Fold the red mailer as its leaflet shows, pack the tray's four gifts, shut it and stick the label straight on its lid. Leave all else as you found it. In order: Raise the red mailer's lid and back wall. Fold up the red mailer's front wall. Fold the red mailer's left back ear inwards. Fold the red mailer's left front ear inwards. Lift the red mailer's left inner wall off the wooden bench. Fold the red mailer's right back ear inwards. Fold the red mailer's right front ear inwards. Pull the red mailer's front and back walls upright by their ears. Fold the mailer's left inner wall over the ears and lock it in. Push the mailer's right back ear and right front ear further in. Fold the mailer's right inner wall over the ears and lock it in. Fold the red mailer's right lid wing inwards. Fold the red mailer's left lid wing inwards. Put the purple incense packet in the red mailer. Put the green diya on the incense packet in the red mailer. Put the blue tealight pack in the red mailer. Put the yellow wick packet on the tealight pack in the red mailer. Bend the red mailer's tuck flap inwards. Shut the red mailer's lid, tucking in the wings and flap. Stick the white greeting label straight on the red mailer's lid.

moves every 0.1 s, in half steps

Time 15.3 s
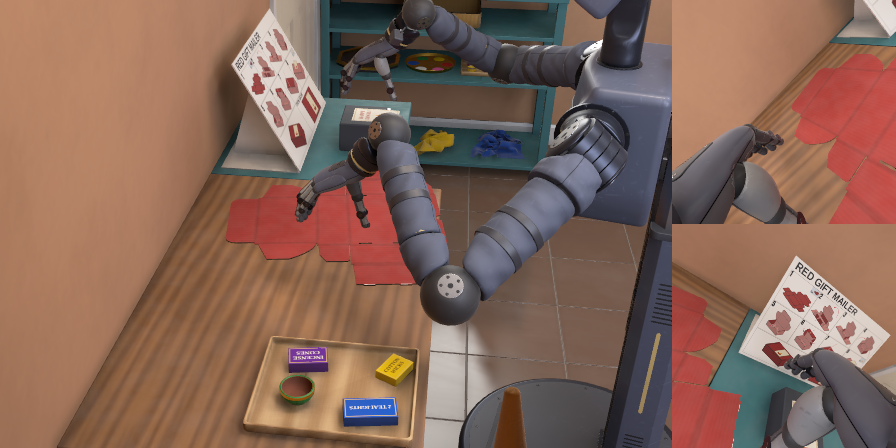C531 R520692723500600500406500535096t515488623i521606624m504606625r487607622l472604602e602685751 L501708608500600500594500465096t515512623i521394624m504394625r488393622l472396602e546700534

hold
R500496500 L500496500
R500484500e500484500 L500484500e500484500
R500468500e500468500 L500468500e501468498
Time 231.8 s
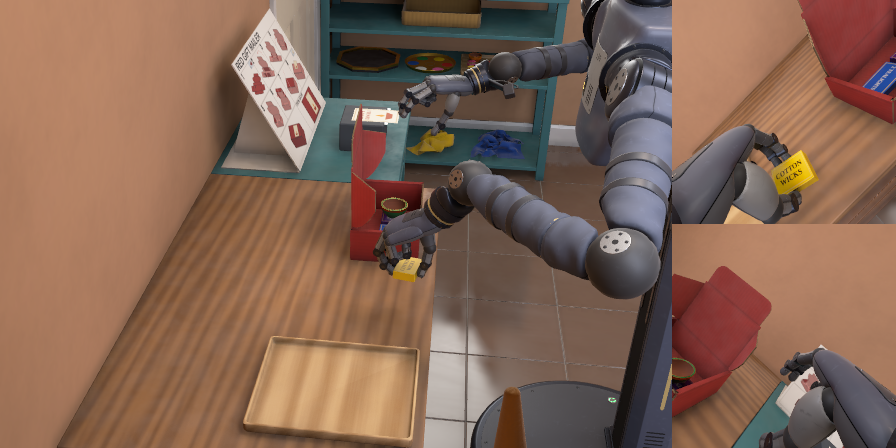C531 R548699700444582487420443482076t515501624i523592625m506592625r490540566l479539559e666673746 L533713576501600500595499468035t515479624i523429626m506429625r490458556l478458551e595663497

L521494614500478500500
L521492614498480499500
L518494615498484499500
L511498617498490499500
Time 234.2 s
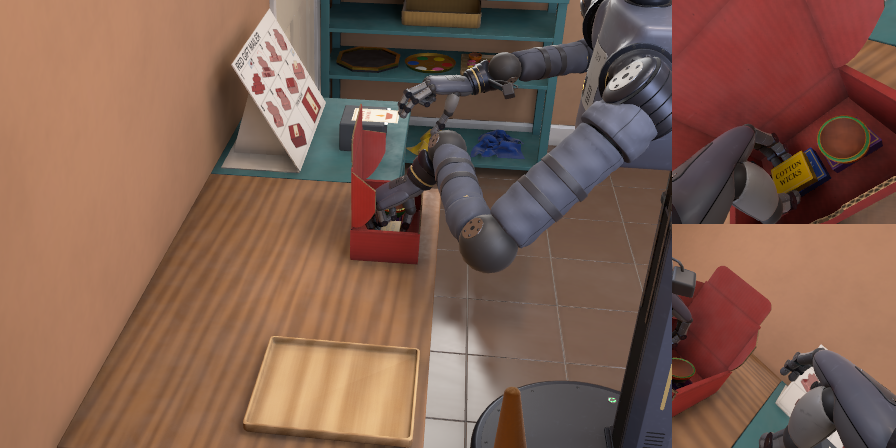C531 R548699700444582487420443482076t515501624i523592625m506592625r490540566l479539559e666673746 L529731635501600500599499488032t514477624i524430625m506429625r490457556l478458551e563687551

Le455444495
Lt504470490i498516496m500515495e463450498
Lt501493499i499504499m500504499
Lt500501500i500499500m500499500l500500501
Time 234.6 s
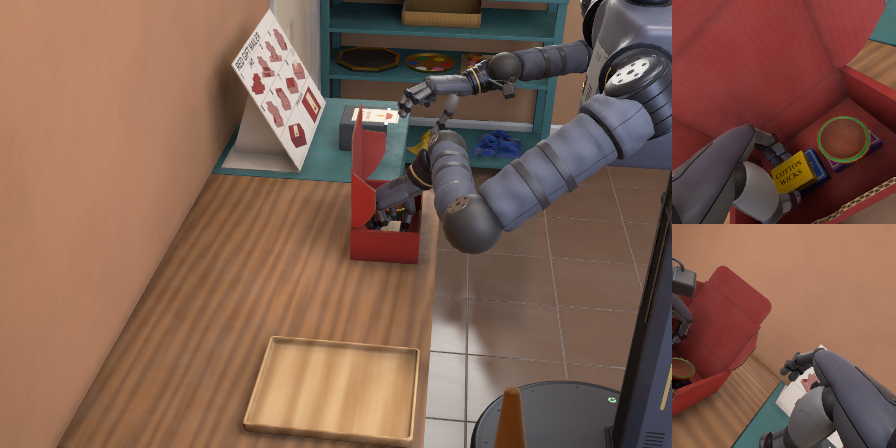C531 R548700700444582487420443482076t515501624i523592625m506592625r490540566l479539559e666673746 L529731635501600500599499488035t514479624i524429625m506429625r490457556l478459551e555677550

Lt500502500i500498500m500498500
Lt500502500i500497500m500497500
Lt500505500i500495500m500495500r500500501
Lt501514500i500487500m500487500r500503503l500500503
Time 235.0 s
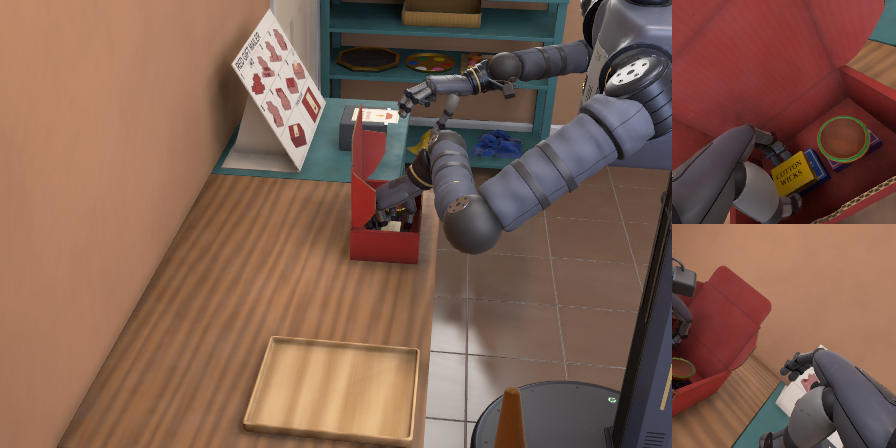C531 R548699700444582487420443482076t515501624i523592625m506592625r490540566l479539559e666673746 L529731635501600500599499488044t514483624i524424625m506424626r490457556l478458552e556678550

Lt501516500i500484500m500484500r500502506l501502505
Lt501511500i500488500m500489500r500501504l500501503
Lr500500502l501502503
Lr500500502l501501503
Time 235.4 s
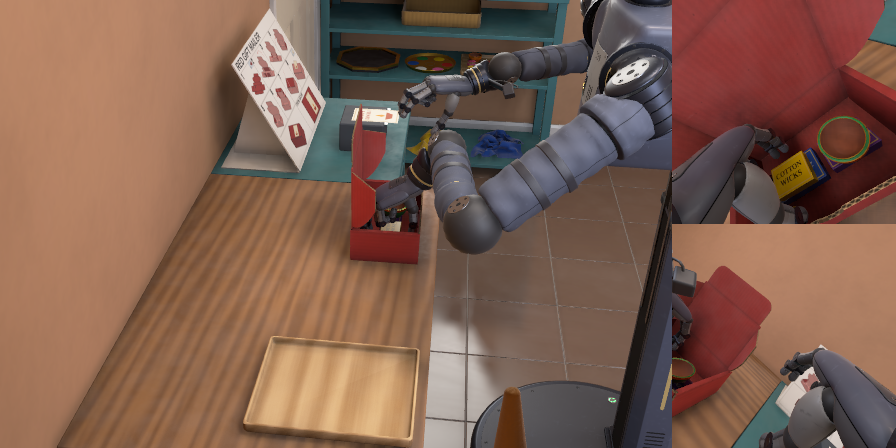C531 R548699700444582487420443482076t515501624i523592625m506592625r490540566l479539559e666673746 L529731635501600500599499488071t515496624i524410626m506411626r490459561l478461556e556678550

Ll501501503
Lr500500502
Lr500500502l500500502
L500496500r500500502l500500501
L500490500r500500502
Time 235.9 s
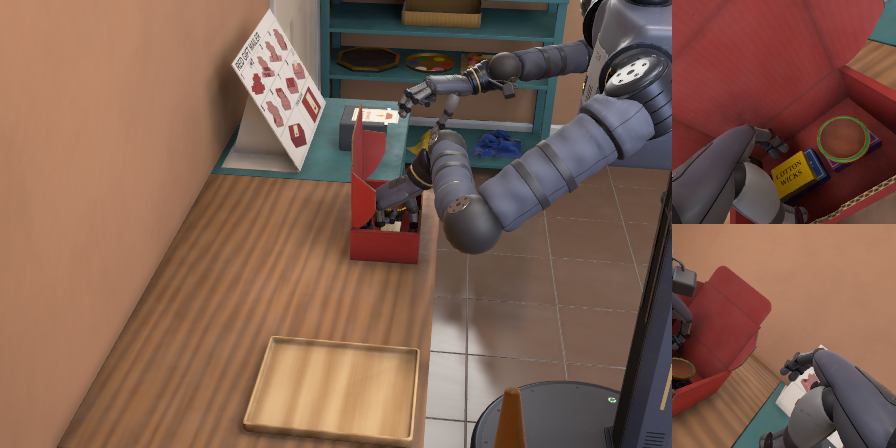C531 R548699700444582487420443482076t515501624i523592625m506592625r490540566l479539559e666673746 L529731635501600500599499488072t515497624i524410626m506410626r490460565l479461559e556678550

R499496489500504503500 L500474500
R490484456500516510500 L504444498e484476497
R479472424499528517500 L515424491500506500500e482466488
R475464410498532522500 L535436472500520500500e494468459
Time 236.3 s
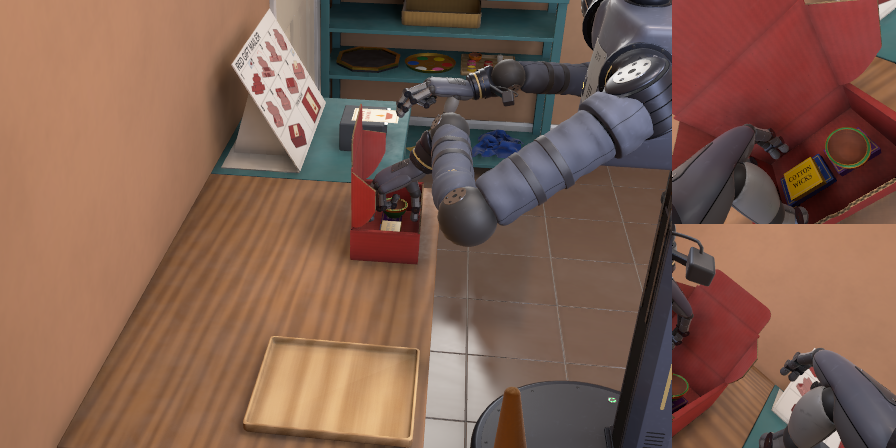C531 R545696692437578493423437491076t515501624i523592625m506592625r490540566l479539559e665692731 L530720635501600500599499486072t515497624i524410626m506410626r490460566l479461559e553673549

R473462409498532524500 L546460452502534501500
R472464411500530526500e475582305 L532482441503542505500
R467466417500526528500e473546342 L513492436505544509500
R454470427502516535500e470524391 L501496434507544511500
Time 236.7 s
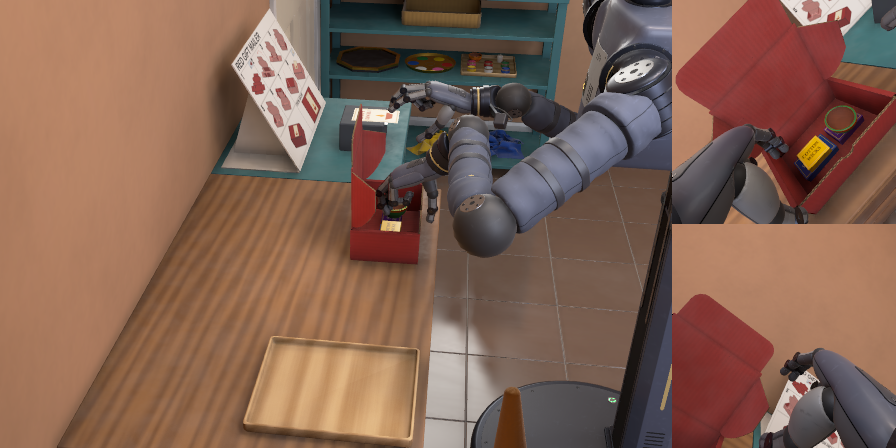C531 R538688673424564509436423508076t515501624i523592625m506592625r490540566l479539559e659711691 L537714622497600503591504458072t515497624i524410626m506410626r490460566l479461559e558666529

R447474435506508541500e472512413 L496498438508544509500
R453482444505504538500e478504416 L495500445507538508500
R460484450505502532500e476502432 L498498452507532508500
R455488454504502527500e451508478 L499498450507532508500
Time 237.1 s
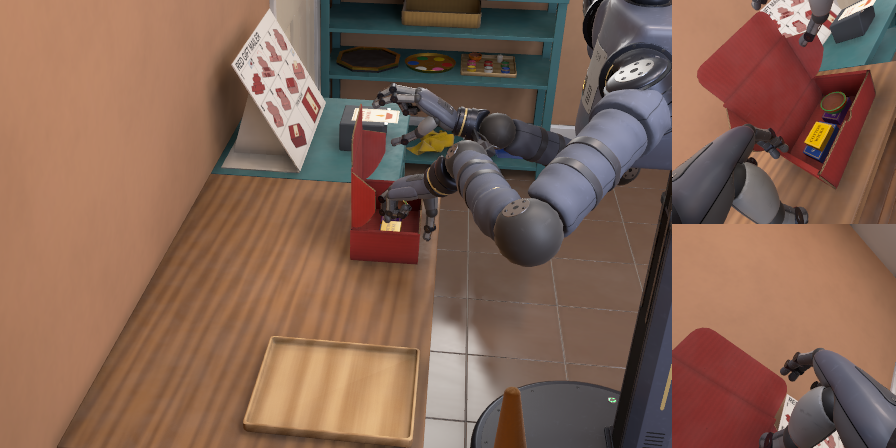C531 R526682660410540514460408507076t515501624i523592625m506592625r490540566l479539559e652713673 L536714610491599509574513434072t515497624i524410626m506410626r490460566l479461559e569656510

R437492457504502521500e412512532 L497500443508538509500
R433500469503502515500e400508558 L490494448514538511500
R452514490e426500556 L478478467529526518500
R479522501e464498545 L471466485539516521500
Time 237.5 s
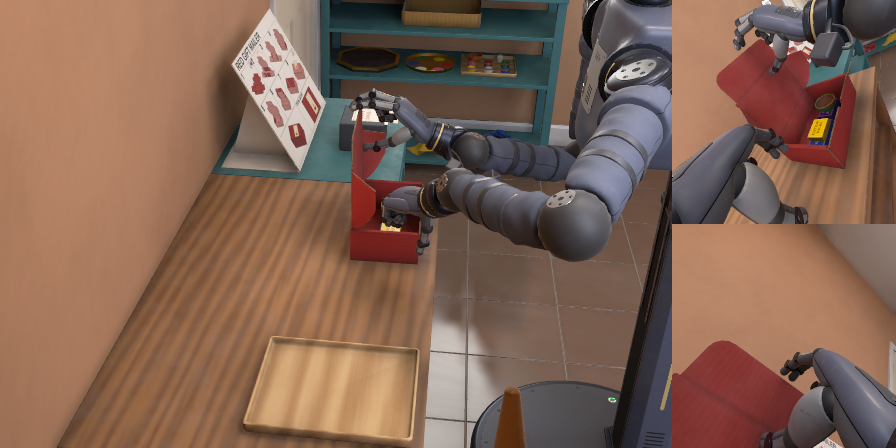C531 R514682653406529516471404505076t515501624i523592625m506592625r490540566l479539559e634714682 L533711600485596524554528421072t515497624i524410626m506410626r490460566l479461559e581647499

R502516501e488498534 L473462491544514522500
R516510500500500503500e501498531 L472464493544514522500
R527508499501500508500e502496542 L469466493544514522500
R535510498503500515500e504494549 L467466494544514522500
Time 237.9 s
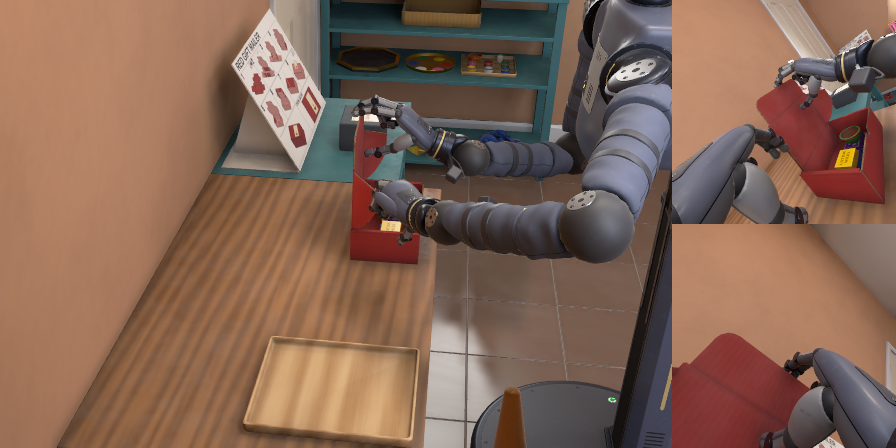C531 R516685653405526516474404505076t515501624i523593625m506592625r490540566l479539559e633714690 L526703599474579555538561430072t515497624i524410626m506410626r490460566l479461559e586646496

R544514497504500521500e508494545 L468466495544514522500
R549520496502500517500 L468466495544514522500
R553526494500500503500i500498500 L468466495544514522500
R549530493499500492500i500496500 L473472496536512519500
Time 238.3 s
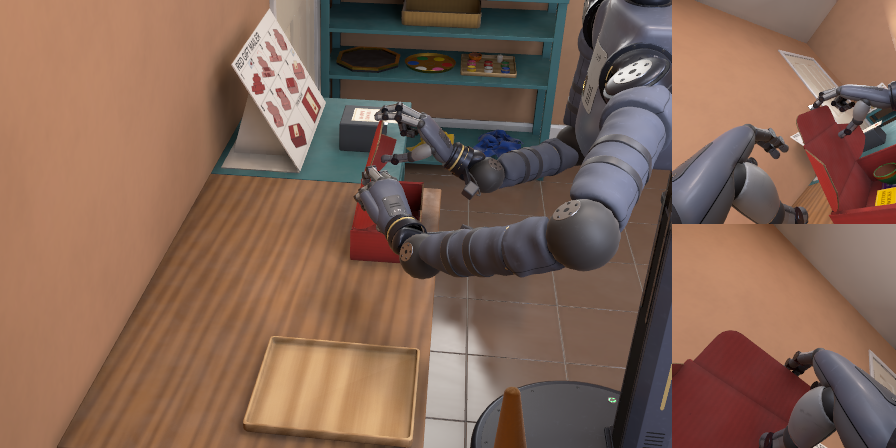C531 R527688652403516517484401503078t515501624i524596625m506594625r490540566l479539559e637713697 L519694599471552580519586452072t515497624i524410626m506410626r490460566l479461559e582652499

R541532494498500486500i500494501 L486486499520506511500
R531536497498500483500i500492501 L497496500
R522542498498500483500i500490502m500498500
R515546497499500482500i500487502
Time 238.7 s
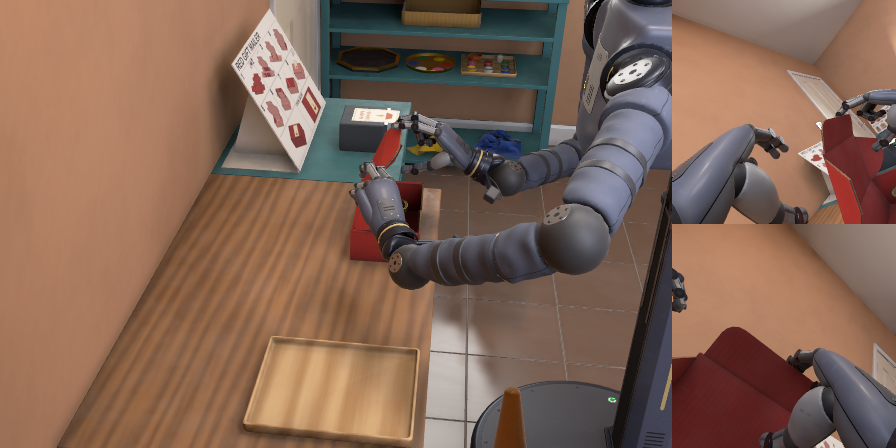C531 R535694651405525516476403505082t515501624i524602623m506595625r490540566l479539559e646712697 L517692598470543585513590459072t515497624i524410626m506410626r490460566l479461559e580654501

R513542497498500478500i500484503 L496502502
R510534498495500471500i499483503m500496501
R506528499495500468500i499488502
R504530498497500469500m500495500e518500481
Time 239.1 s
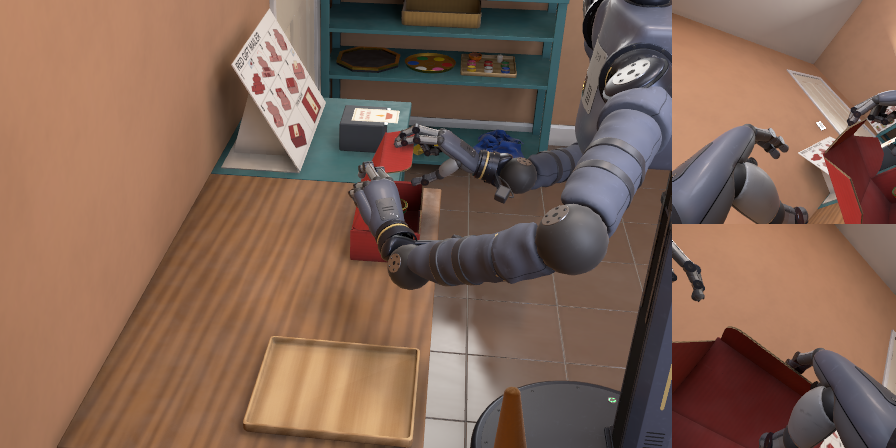C531 R539700650410542515459409508077t515501624i524593625m506594625r490540566l479539559e653712694 L517692599471543585514590459072t515497624i524410626m506410626r490460566l479461559e580654501

R498526499497500475500m500495500e501500496
R492512501499500489500e490500502
R487494503502500510500
R485480503506500525500
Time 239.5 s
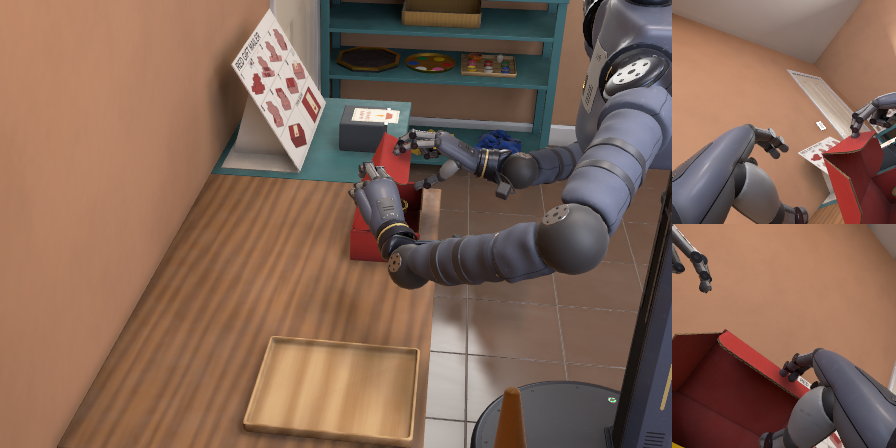C531 R538702650413546515455411508073t515501624i524589626m506590625r490540566l479539559e651712695 L517692599471543585514590459072t515497624i524410626m506410626r490460566l479461559e580654501

R478474502506500528500i499494500m500501500
R477470507503498515500i500497499m500502500
R490466515498494486500i500499499
R508462522495492465500i500501499m500502500
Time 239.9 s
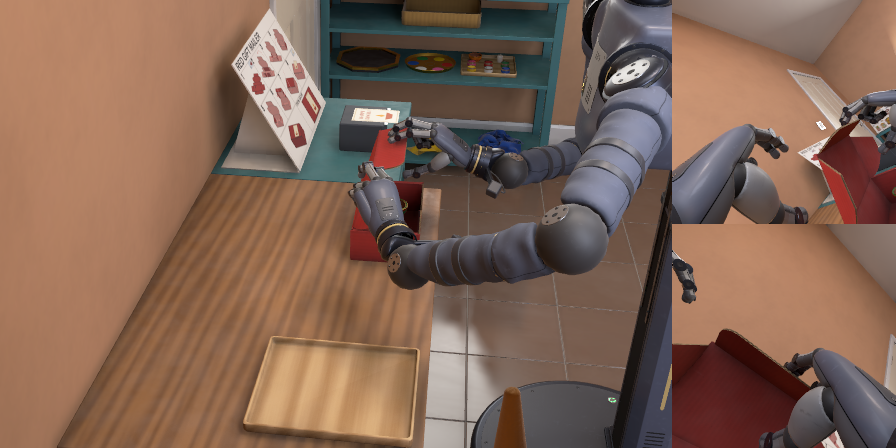C531 R534695652409539514461408506072t515501624i524586626m506591625r490540566l479539559e648712697 L517692599471543585514590459072t515497624i524410626m506410626r490460566l479461559e580654501

R518462525494488459500i500502500e519498502
R516468534499482460500i500503500e478488562
R510476542502474463500i500504500e439468623
R507488549503468464500i500504500e433440657
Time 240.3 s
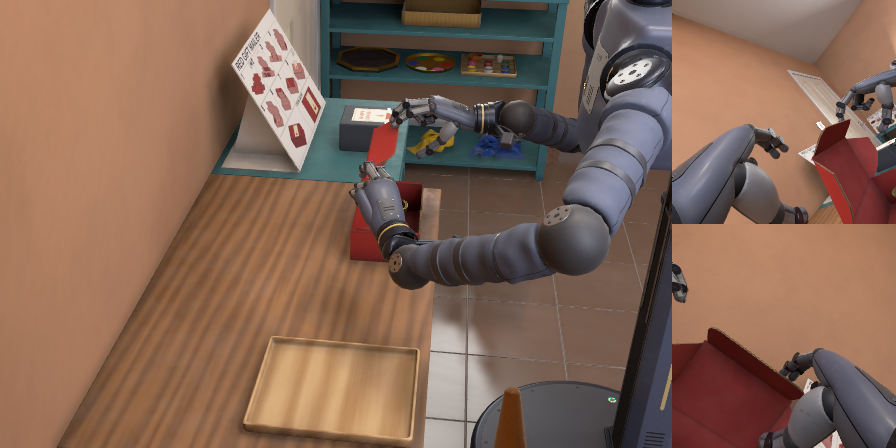C531 R538689658424564502436424500074t515502624i524589625m506593625r490540566l479539559e644709710 L517692598471543585514590459072t515497624i524410626m506410626r490460566l479461559e580654501

R508496560504462467500e453406673
R510500564505456471500e475368675
R511502566505454471500
R509502566505454471500
